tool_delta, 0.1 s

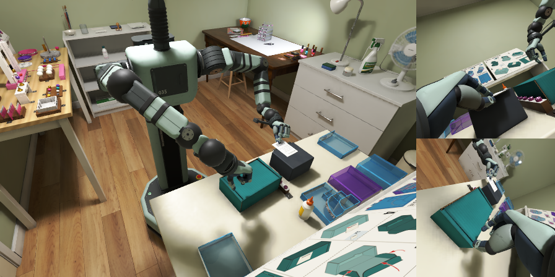R 97 553 445, 6 99 -12, 84 1 54, 13, tips 12 21 105, 13 58 105, 5 36 62, -8 34 56. L 299 592 699, -17 45 -87, -29 82 49, 0, tips 12 -32 105, 14 -44 106, 6 -36 58, -8 -34 51. Base. Camera 670, 0 63 77, 100 0 0

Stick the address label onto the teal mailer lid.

R499500501500500500499t500501500i500499500m500500500r500500500 L509502490500500500500t502495498i500503499m500500500r500500500 B500500500
